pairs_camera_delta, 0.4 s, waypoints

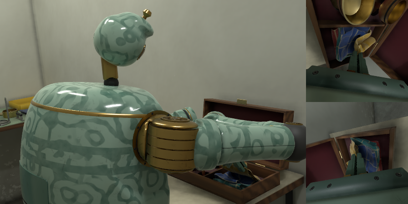R 294 214 1236, 53 68 50, -58 72 -37, 3. L 252 204 1289, 70 69 19, 60 -71 37, 3. Base. Camera 586, -8 -97 -21

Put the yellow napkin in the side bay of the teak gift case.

R: position x=-7 y=+9 z=-4 rotation rx=-0.1 ry=+0.0 rz=+0.0 grip=+3 | L: position x=-7 y=+8 z=-4 rotation rx=+0.0 ry=+0.0 rz=+0.1 grip=+3 | base forward=+0 left=+0 turn_left=+0.0
